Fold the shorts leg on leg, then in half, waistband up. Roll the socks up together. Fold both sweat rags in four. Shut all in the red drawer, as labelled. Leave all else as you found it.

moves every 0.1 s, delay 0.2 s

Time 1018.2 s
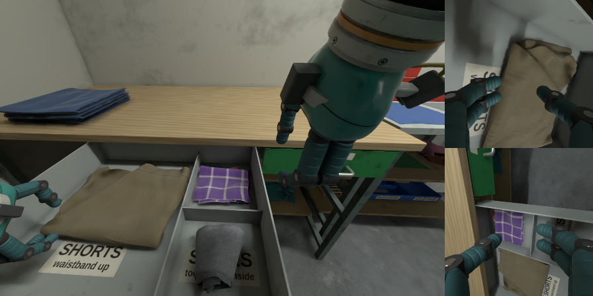C533 R525533299497590543501543410046t500468645i512531646m488531646e586434279 L417571296487586549485450585046t500532645i512469647m488468646e399540200 E500533

B499471500
B499468500
B499466500
B499465500
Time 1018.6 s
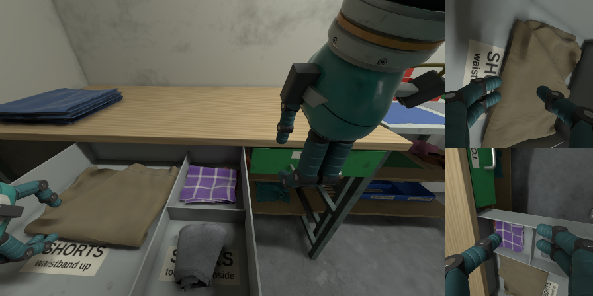C532 R528533298497590543502543410046t500468645i512531646m488531646e590433279 L420570294486586549485450585046t500532645i512469647m488468646e404539198 E500533

B499465500
B499466500
B499468500
B499470500
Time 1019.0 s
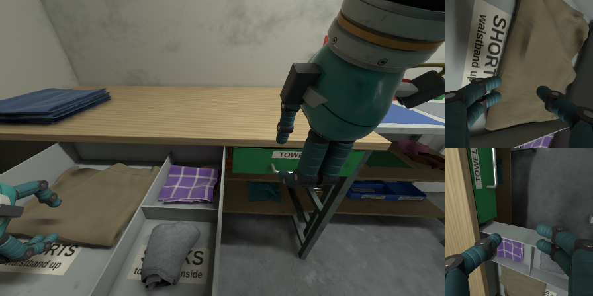C532 R524534298497590543502543410046t500468645i512531646m488531646e584435279 L416572295487586549485450585046t500532645i512469647m488468646e398540199 E500533

B499474500
B499478500
B499483501
B499489501
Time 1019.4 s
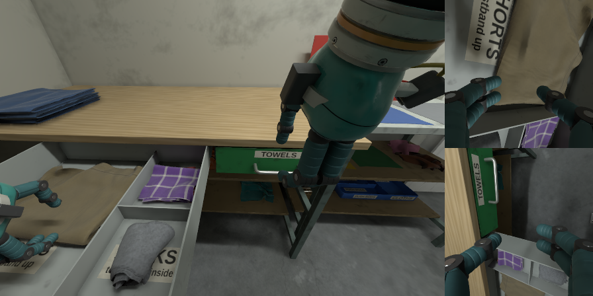C532 R524533299497590543501543410046t500468645i512531646m488531646e584434279 L416571295487586549485450585046t500532645i512469647m488468646e397539199 E500533

B500495500
hold
hold
hold
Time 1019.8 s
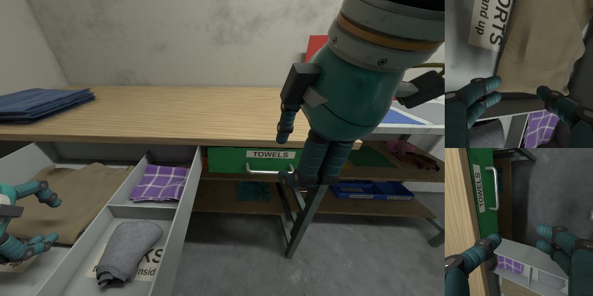C533 R526535298497590543502543410046t500468645i512531646m488531646e585436279 L417572294486586549485450585046t500532645i512469647m488468646e399541199 E500533

hold
hold
Le489494503
Le476484507
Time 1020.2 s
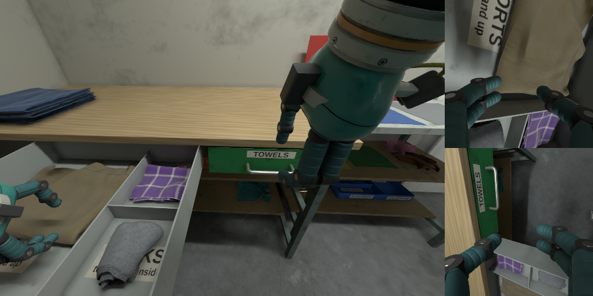C533 R526531293497590543502543410046t500468645i512531646m488531646e586432274 L418569289487586549485450585046t500532645i512469647m488468646e400537193 E500533

Le469478510
Le469475512
Le470474513
Le472473515
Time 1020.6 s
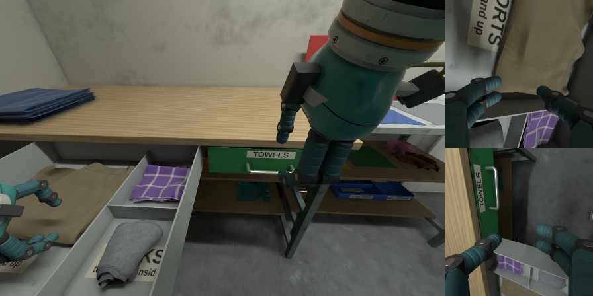C533 R524536303497590543502543410046t500468645i512531646m488531646e584437284 L416574299486586549485449585046t500532645i512469647m488468646e390537206 E500533

L501500500e475473516
Le478472517
Le480471518
Le482471518
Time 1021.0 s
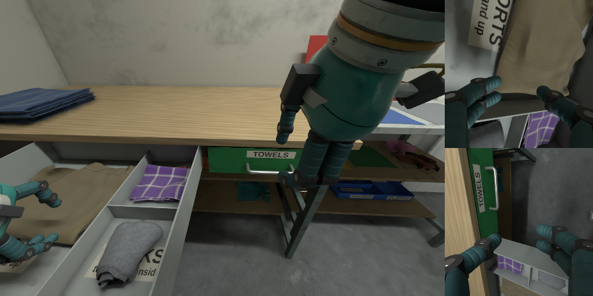C533 R526531293497590543502543410046t500468645i512531646m488531646e586432274 L418569289486586549485449585046t500532645i512469647m488468646e380520202 E500533

Li500501500e484472518
L498495499500502499500t500496500i500505500m500505500e486474511
L496488497501505499500e487476500
L493480495503508499500t500496500
